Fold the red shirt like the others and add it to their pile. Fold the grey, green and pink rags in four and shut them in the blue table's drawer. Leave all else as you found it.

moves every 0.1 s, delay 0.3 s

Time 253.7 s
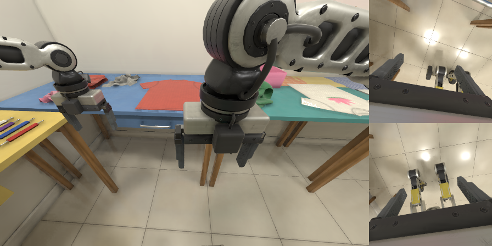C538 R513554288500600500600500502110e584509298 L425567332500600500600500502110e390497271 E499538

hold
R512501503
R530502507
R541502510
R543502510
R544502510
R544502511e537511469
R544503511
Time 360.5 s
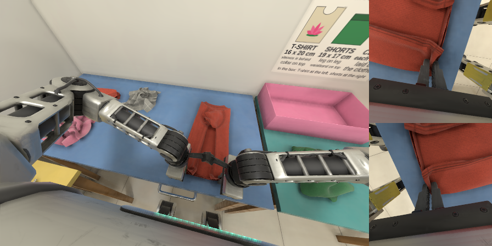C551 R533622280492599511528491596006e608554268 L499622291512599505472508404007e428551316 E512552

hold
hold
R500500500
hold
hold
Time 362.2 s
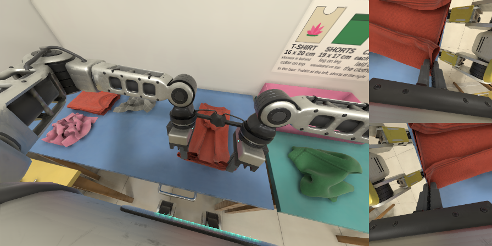C551 R534593282482595476527529592004e611539269 L500593293502595470473471408007e427537319 E512552

R500483498 L500483499
hold
L500500500
L500500500
R500500500
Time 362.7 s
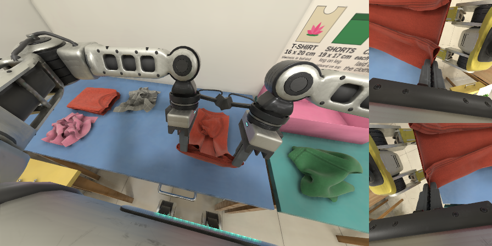C551 R533580281479592468526537589004e611532271 L500580292499592461474463411004e428531320 E512552

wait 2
R504498514503499499500 L504498513503500499500
R508495528507500498500 L508495527507500498500e501491501
R509494532508500498500 L509494532509500497500e502489501
R509495531509500497500 L509495531509500497500e504489502
R508497531509500497500 L509497531509500498500
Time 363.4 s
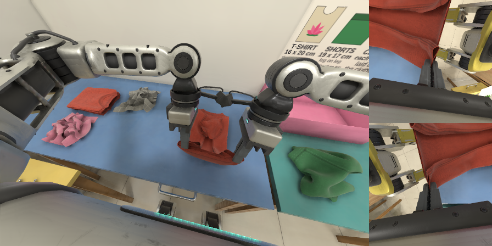C551 R535579285481594471526534590004e611532271 L501579296500593464474466410004e429531320 E512552

R508498530509500497500 L509499531509500498500
R509500530509500498500 L509500530509500497500
R509501529509500498500 L508501529509500497500
R508503527508500498500 L508503527508500498500
R507505525506500498500 L507505525506500498500
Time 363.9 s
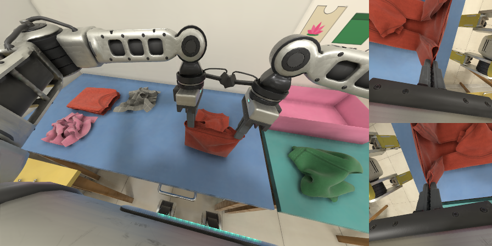C551 R539577302485598486528517594004e610529273 L506577313505598480472482406004e431526321 E512552

R507506524505500498500 L507507524505500498500
R507507524505500499500 L507507524505500499500
R507507524505500499500e497499503 L507507524505500499500
R507507524504500499500 L507507523505500499500
R506511523503500499500 L507511523
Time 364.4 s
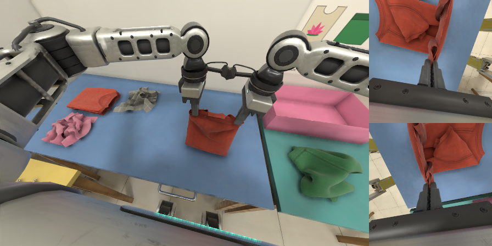C551 R543579315488599497528506596004e608529274 L510579326508599491472494404004e434527321 E512552

R506516522 L507516522
R506518522 L506518522
R506518522 L506518522
R506518522 L506518522
R506518521 L506519521e514506500
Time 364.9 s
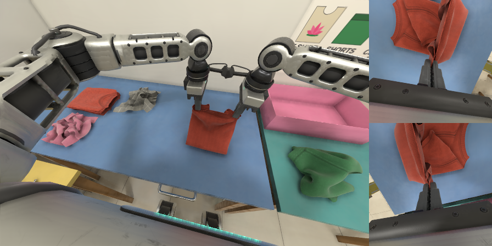C551 R548586329490599503528500596004e606531277 L514586339509600496472499404004e439529322 E512552

R506519518 L505519518
R505521515 L504520515
R504522514 L504522514
R504522514 L504522514
R504521514 L504521514
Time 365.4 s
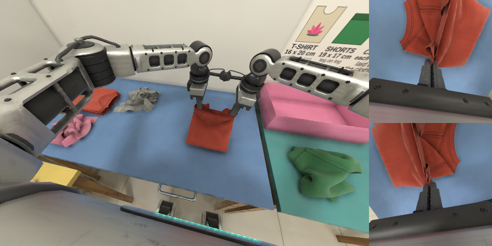C551 R551596340490599503528500596004e601536281 L517596350509600496471499404004e446534322 E512552

R504521513 L504521513
R503520511499500500500e489506505 L504520511500500500500
R502519509 L503519509499500500500
R502519508498500500500 L502519508498500500500
R502518507498500501500 L502518507498500500500
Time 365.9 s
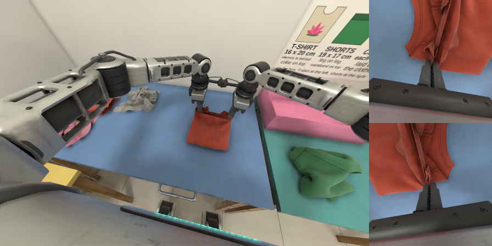C551 R553608347490599502528501596004e595542284 L519608358509600496471499404004e454540320 E512552

R501511505 L502511505
hold
hold
hold
hold
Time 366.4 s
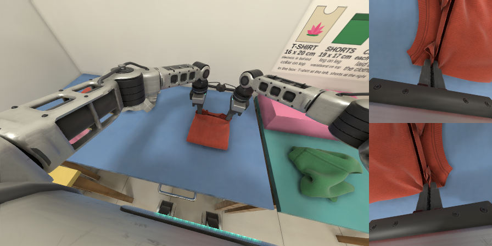C552 R554617351488599499528504596004e589546287 L520617361509599493471496404004e463546317 E512552

hold
R501504501502500499500 L500504501502500500500
R501508502504500499510 L501508502504500499510
R501507503504500499500 L501507503504500499500
R501502504504500499520 L501502505504500499515
R501500505504500499500 L501500505503500499500
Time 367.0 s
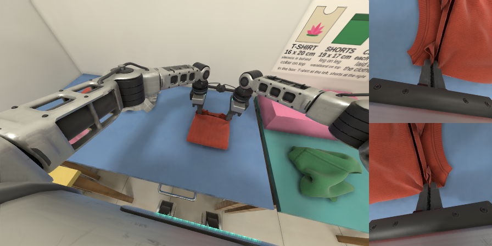C551 R554618351489599501528502596004e589546286 L520618361509599495471498404004e463546317 E512552

R502500505503500499500 L501500505503499499500
R502500507504500499500 L502500508504499498500
R503499510505500498504 L503499510505500498504
R503498511506500498500 L503499510506501499500
R502496510506500499520 L503497509506500499520
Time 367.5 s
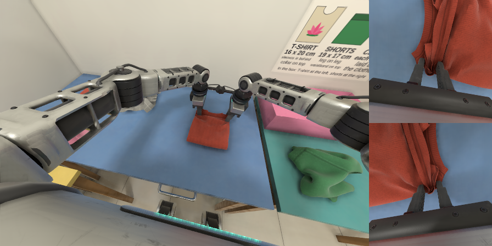C551 R555619353491599508528495596026e590547286 L521619364511599502472505404027e462547318 E512552

R501486502 L501486503e491489504
R499477496 L499476496
R499482496 L498481496
L499494498
R500500500
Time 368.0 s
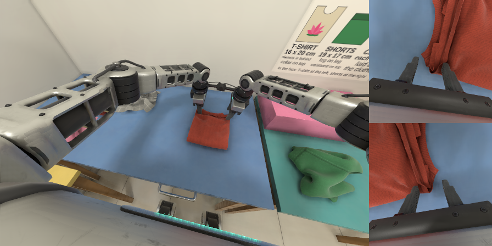C552 R556614357493598516528486595050e591545285 L522614367514599510472514405051e460545318 E512552

hold
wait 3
R500500499 L500500499 B501500500
hold
R500500499
L500500499
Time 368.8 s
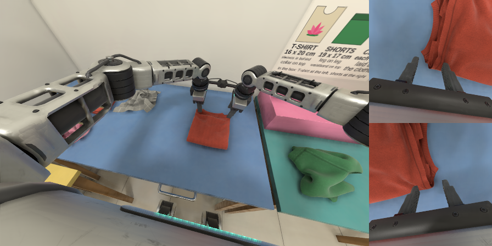C551 R556611356493598516528486595050e593543285 L522611367513599510472513405051e457542319 E512552

R500500499 B501500500
R500500498 L499500499 B502500500
R499501498 L499500498 B503500500
R499500497 L500500497
R499500497 L500500497 B503500500
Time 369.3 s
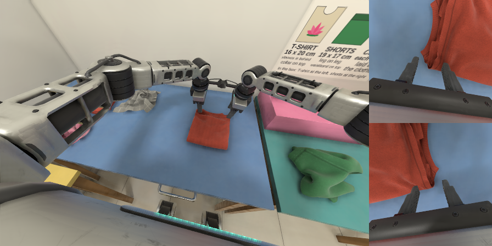C551 R556611356493598516528486595050e593543285 L522611366514599510472514405051e457542320 E512552

R500500497e502496500 L499500497 B503500500
R500501497 L499500497 B504500500
R499499496 L499500496 B504500500
R499499495 L499500496 B504500500
R499500496 L499500495 B504500500
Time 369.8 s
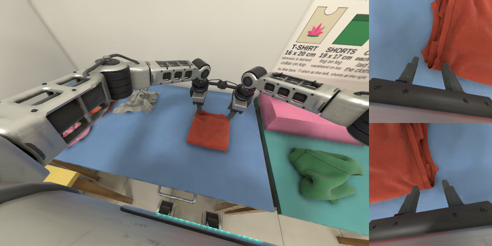C551 R555611354494598516528486595050e594543284 L521611365514599510472514405051e455542320 E512552

R499501496 L499500495 B505500500
R499501495 L499500495 B505500500
R499500495 L499500496 B505500500
R499500495 L499500495 B505500500
R500500500 L500500500
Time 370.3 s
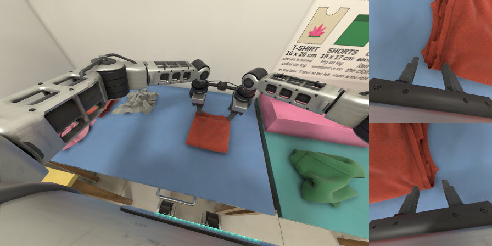C551 R555611352493598516528486595050e596542283 L521611362514599510472514405051e453542320 E512552

hold
hold
hold
hold
hold
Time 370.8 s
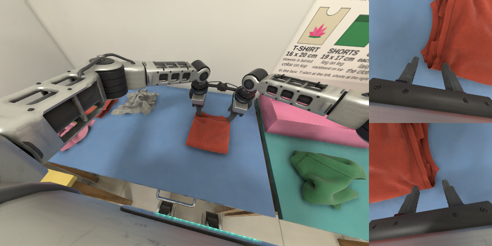C551 R554611351493598516528486595050e597542283 L521611361514599510472514405051e452542320 E512552

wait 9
R502502500494500497503 L501501500494500496503
R503504501488500494505 L502503500488500492505
R502504502486500492500 L501504501486500491500
R503504501486500492503 L502503501486501492500
R504504500486501492500 L502502501486501491500
R503505500487501493500 L502505500487500492500
R501514500492500496500 L501515500492500495500
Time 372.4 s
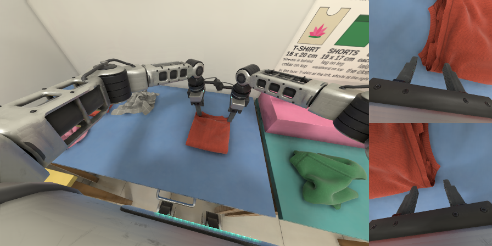C551 R555612351501600502527498596055e589542288 L521612361522597496473502404056e454545319 E512552

R501524500 L501524499497500498503
R501521500 L500520500
R500510500501500500491 L500510500501500500494
R499503499 L500504499
R500502497500500499492 L499502497500500501483
